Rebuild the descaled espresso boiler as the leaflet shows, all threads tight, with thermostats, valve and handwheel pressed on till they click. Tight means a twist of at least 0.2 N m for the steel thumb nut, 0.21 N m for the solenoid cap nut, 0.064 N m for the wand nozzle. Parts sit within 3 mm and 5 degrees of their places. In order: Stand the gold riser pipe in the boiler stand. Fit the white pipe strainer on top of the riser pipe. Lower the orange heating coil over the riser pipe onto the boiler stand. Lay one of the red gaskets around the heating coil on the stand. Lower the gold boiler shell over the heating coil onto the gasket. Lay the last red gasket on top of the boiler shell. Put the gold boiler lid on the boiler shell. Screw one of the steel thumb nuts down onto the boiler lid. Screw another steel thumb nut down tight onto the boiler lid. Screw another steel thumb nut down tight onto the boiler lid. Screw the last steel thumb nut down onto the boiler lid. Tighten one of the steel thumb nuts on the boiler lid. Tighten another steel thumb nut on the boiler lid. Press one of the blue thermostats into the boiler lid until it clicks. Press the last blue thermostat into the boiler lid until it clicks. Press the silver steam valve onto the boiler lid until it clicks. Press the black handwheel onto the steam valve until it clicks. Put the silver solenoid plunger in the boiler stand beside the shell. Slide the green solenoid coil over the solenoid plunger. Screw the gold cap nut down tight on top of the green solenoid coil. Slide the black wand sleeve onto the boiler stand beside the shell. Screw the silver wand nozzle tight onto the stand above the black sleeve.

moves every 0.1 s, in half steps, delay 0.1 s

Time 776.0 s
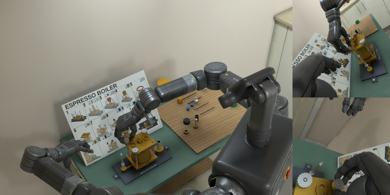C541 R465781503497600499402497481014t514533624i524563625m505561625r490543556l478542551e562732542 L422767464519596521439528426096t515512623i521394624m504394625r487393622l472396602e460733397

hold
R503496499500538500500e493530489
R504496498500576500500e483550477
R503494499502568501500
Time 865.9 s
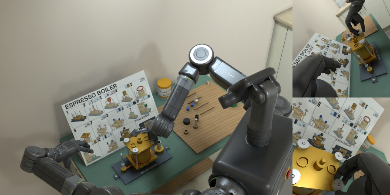C541 R494781500499600503478496597014t510533623i525562625m506561624r490543556l478542550e545701529 L423767464519596521439528426096t515512623i521394624m504394625r487393622l472396602e460733397

hold
hold
R498496499499518502500
R498496499499532502500
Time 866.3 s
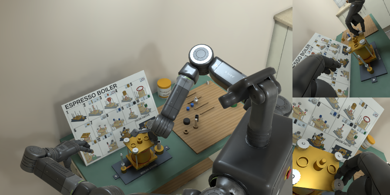C541 R494781500500600504478496597014t510533623i524562625m505560624r490543556l478542550e545701529 L423767464519596521439528426096t515512623i521394624m504394625r487393622l472396602e460733397

R498496499500526500500
R498496499500512500500t518526489m500492496
hold
hold
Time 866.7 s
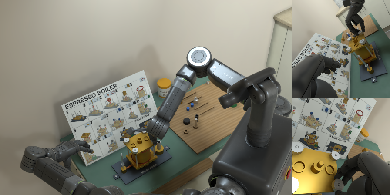C541 R494781500500600504492496600014t510533623i524562625m505560624r490543556l478542550e542703527 L423767464519596521439528426096t515512623i521394624m504394625r487393622l472396602e460733397

R498498499499524502500
R498496499500544500500
R498496499500536500500
R500498500500518500500
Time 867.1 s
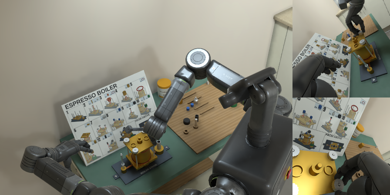C541 R494781500500600503506497600014t510533623i524562625m505561624r490543556l478542550e541704526 L423767464519596521439528426096t515512623i521394624m504394625r487393622l472396602e460733397

Rt511528488i497483494m500487495
Rt510531486i497482493m500485494
Ri496481492m500485493
Rt509530486i496482492
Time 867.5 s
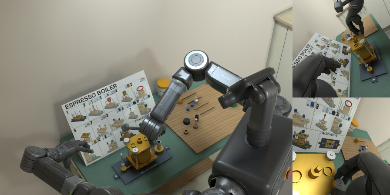C541 R493781500501600503513497599014t518533624i525561625m505562625r490543556l478542550e540705525 L422767464519596521439528426096t515512623i521394624m504394625r487393622l472396602e460733397

Rt508529487m501487494
R505498503i497483493
hold
hold
R503498502502496501500t505522492i497487495m499490496
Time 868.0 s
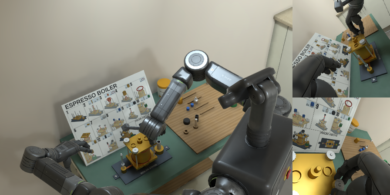C541 R493781500501600503513497599014t519532624i525561625m506562624r490543556l478542550e540705525 L422767464519596521439528426096t515512623i521394624m504394625r487393622l472396602e460733397

R503498502502490501500t502508498i499496499m500496499e503490502
Rt500499500i500501500m500501500
R503498502500498500500t500499500i500502500
Rt500499500i500502500m500502500
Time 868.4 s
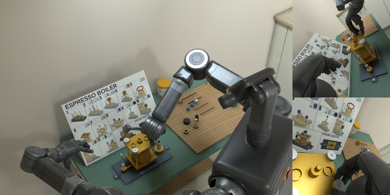C541 R493781500500600504508496600017t518531624i525562625m506562625r490543556l478542550e540704526 L422767464519596521439528426096t515512623i521394624m504394625r487393622l472396602e460733397

Rt500499500i500502500m500503500
Rt500495499i500506500m500507500r500499501l500499501
Rt498494499i499505500m500505500r500499502l501497503
Rt498496500r500498506l500499504
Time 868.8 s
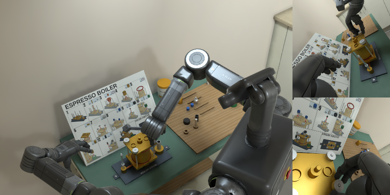C541 R493781501500600504509496600023t518528624i525565625m506566625r490543556l478541551e541704526 L422767464519596521439528426096t515512623i521394624m504394625r487393622l472396602e460733397

R503498499t498499500r500499504l500499503
Rr500498506l501500506
R502498497t499501500r500499505l501499504
Rl501500504
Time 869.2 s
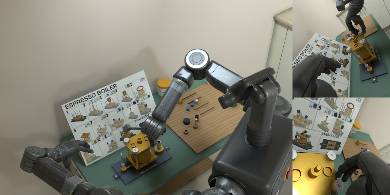C541 R493781501500600504509496600030t516524624i524569625m506569625r490541561l478539556e540704526 L422767464519596521439528426096t515512623i521394624m504394625r487393622l472396602e460733397

Rr500500502
Rl500500501
hold
hold
R502480501500496500500
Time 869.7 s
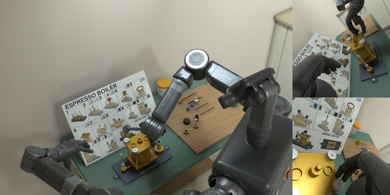C541 R493781500500600504509496600030t515525624i524569625m506569625r490540566l479539559e540704525 L422767464519596521439528426096t515512623i521394624m504394625r487393622l472396602e460733397

R500462500500488500500
R496452495498468499500
R492454493498448499500
R491466492498436499500e532468521
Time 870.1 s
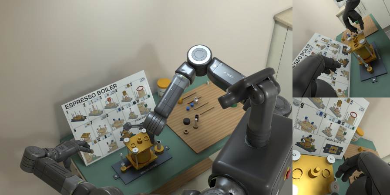C541 R492774499500600503493497600030t515525624i524569625m506569625r490540566l479539559e542700527 L422767464519596521439528426096t515512623i521394624m504394625r487393622l472396602e460733397

R489480491498432499500e534472522
R489492491498428499500
R489498491498430499500
R489500491498430499500
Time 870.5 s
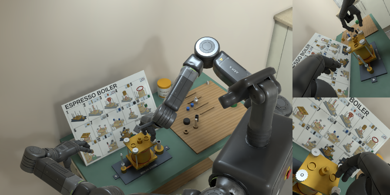C541 R490771498500600502446498584030t515525624i524569625m506569625r490540566l479539559e549694531 L423767464519596521439528426096t515512623i521394624m504394625r487393622l472396602e460733397

R489500491498430499500e542502531
R489500491497428501500e547500531
R489500491497428501500e542504526
R489500491497430501500e539508524
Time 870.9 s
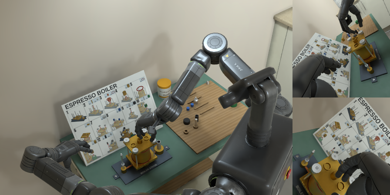C541 R487771496500600501412500548030t515525624i524569625m506569625r490540566l479539559e558695537 L423767464519596521439528426096t515512623i521394624m504394625r487393622l472396602e460733397

R486500492497430501500e536508523
R486500492497428501500e528506516
R489502491498430499500e515498506
R489502491498432499500
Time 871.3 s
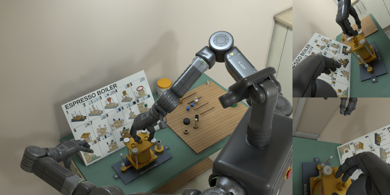C541 R484772494501600500400501499030t515525624i524569625m506569625r490540566l479539559e565696542 L423767464519596521439528426096t515512623i521394624m504394625r487393622l472396602e460733397

R489498491499434502500
R487498490498436503500
R489500491498438503500e493560512
R489502491498436503500e487582511
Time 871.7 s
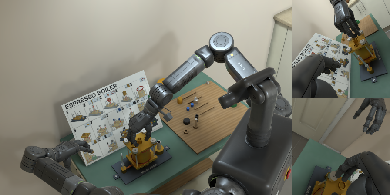C541 R481772492500600499411500455030t515525624i524569625m506569625r490540566l479539559e565697542 L423767464519596521439528426096t515512623i521394624m504394625r487393622l472396602e460733397

R491502492499432502500e480578503
R489500491499430502500e465566489
R488502489499428502500e453556478
R489508487499428502500e448548470
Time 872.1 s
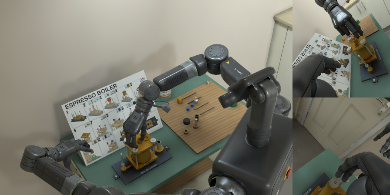C541 R478773491500600498441499419030t515525624i524569625m506569625r490540566l479539559e562711543 L423767464519596521439528426096t515512623i521394624m504394625r487393622l472396602e460733397

R488508489498428503500e441536462
R490518490498434503500e441534457
R491530492499444502500e449532457
R494530494499460502500e462526465
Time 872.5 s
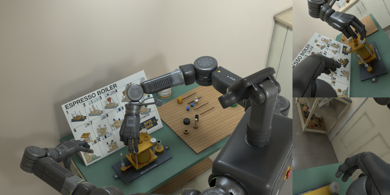C541 R475776488500600496486496401030t515525624i524569625m506569625r490540566l479539559e550720536 L422767464519596521439528426096t515512623i521394624m504394625r487393622l472396602e460733397

R499526497e479518481
R502514501502494501500
hold
hold
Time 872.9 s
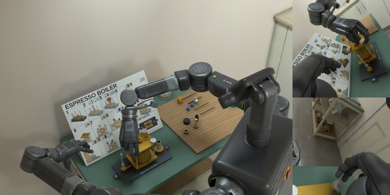C541 R475781488500600496499496400029t515525624i524569625m506569625r490540566l479539559e545724531 L422767464519596521439528426096t515512623i521394624m504394625r487393622l472396602e460733397

hold
hold
R502498501t500504500i500495500m501496500
R502498504500502500500t500509500i500490500m501490500
Rt500510498i499495499m500496499l500500499
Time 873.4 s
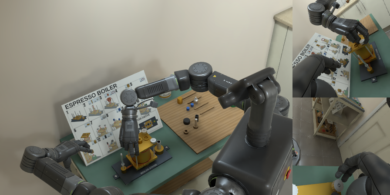C541 R474781488500600497499497400025t515527624i524566625m506567625r490540566l479539559e545724531 L422767464519596521439528426096t515512623i521394624m504394625r487393622l472396602e460733397

R502498501499504502500t502525491i498489496m499490496r500500497l500500498
R502500501499508502500t505538481i496481492m499484491l501500497
R503498499500518500500t504531485i497482493m499486493r500500497
R503498499500548500500t504531485r500500497l501501497
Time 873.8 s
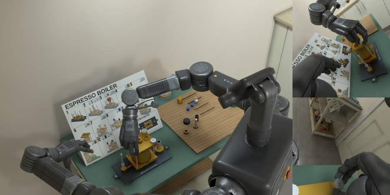C541 R474781489500600496494496400015t515533623i524564625m506562624r490540563l479539557e546724532 L422767464519596521439528426096t515512623i521394624m504394625r487393622l472396602e460733397

R503498499500578500500t504526488i498484494m499489495r500500497e558476544
R503496499500592500500t504528487i497483494m500488495r500500497l500501498
R503496499500590500500t504527488m500489495r500500497l500500498e541438528
R501498498499578502500m500488495l500500498
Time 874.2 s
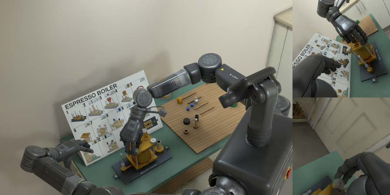C541 R475781489499600498445497417015t515534623i524564625m506562624r490540560l479540554e556719539 L423767464519596521439528426096t515512623i521394624m504394625r487393622l472396602e460733397

R501498498499564502500t504529486i497482493m500487494r500501498l500501498e508420498
R501496498500554500500t505534483i497479492m500485493 Le502498501
R501498498500550500500t505536481i497478491m499484492r500501499l500501499e488436481
R504498498500552500500t504529486i498482493m499488494r499501498l500501499e495480493 Le499508502
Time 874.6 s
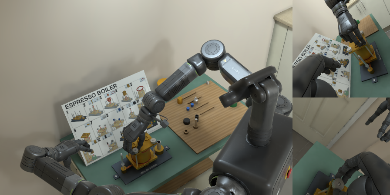C541 R475781489497600499414497448015t515533623i523564625m507562624r490541557l478541552e558704540 L423767464519596521439528426096t515512623i521394624m504394625r487393622l472396602e460732397

R502498497500556500500t505532485i498481493m499487494e503524506
R501498498500558500500t505528487i499482493m500488494r500501499l500501499e505560515
R500498500500564500500t506532485i498481493m500487494r500502499e494568506
R500498500500578500500t507536481i497479491m500484492
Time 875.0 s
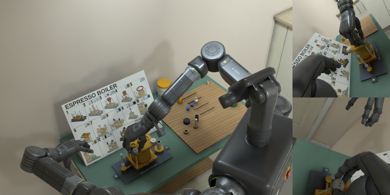C541 R475781488497600499401497485015t513533623i524564625m506562624r490542556l478542551e558706540 L423767464519596521439528426096t515512623i521394624m504394625r487393622l472396602e460733397

R500498500500582500500t506533484i496481493m500486494
R500496500501554503500t507535481i496480491m499484492
Rt508538479i497479491m498483491
hold
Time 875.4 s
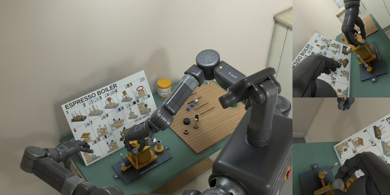C541 R475781488496600501404496528015t513533623i523563625m506562624r490543555l478542551e553714538 L422767463519596521439528426096t515512623i521394624m504394625r487393622l472396602e460733397

Rm500484492
R499496502500502500500t508537480i495481492
R499496502498530499500t507536481
R500498500498570499500e448504459
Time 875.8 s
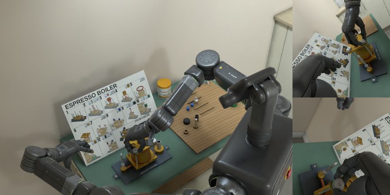C541 R475781488496600501405496531014t515534623i525562624m506562624r490543555l478542551e553714538 L423767464519596521439528426096t515512623i521394624m504394625r487393622l472396602e460733397

R500496500500570500500t506534482i496481492m499485492
R500496500m499486493
R499496502500510500500t506534483i496482493
R501496503
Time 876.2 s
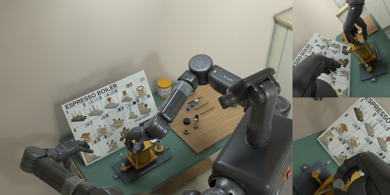C541 R475781488497600502422496562014t515534623i525562624m506562624r490543555l478542551e545715532 L422767463519596521439528426096t515512623i521394624m504394625r487393622l472396602e460733397

Rt506533483
R501496503501504498500
R501496503501520498500
R501496503500528500500
